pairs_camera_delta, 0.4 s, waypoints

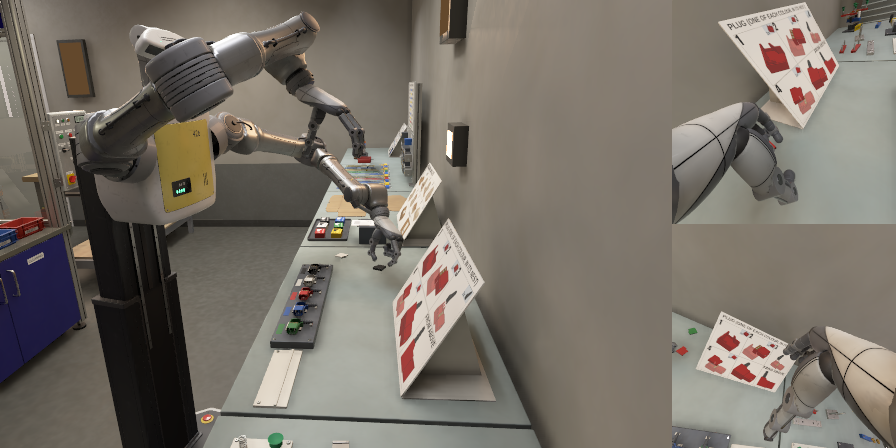R -8 -167 1010, 2 95 30, 95 7 -31, 104, tips 9 -10 133, 25 112 135, 7 113 135, -11 113 131. L 144 121 1412, -23 97 5, -69 -20 69, 30, tips 14 -19 123, 16 -84 126, 7 -47 81, -11 -44 71. Base. Camera 1475, -3 -95 -30

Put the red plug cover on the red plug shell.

R: position x=+0 y=+0 z=+0 rotation rx=+0.1 ry=+0.0 rz=+0.0 | L: position x=+84 y=+19 z=-3 rotation rx=-3.1 ry=-23.5 rz=-5.8 grip=-3 thumb thumb_x=-1 thumb_y=+2 thumb_z=+0 index index_x=+0 index_y=+7 index_z=-2 middle middle_x=+0 middle_y=+1 middle_z=+0 ring ring_x=-1 ring_y=+0 ring_z=+0 | base forward=+0 left=+0 turn_left=+0.0
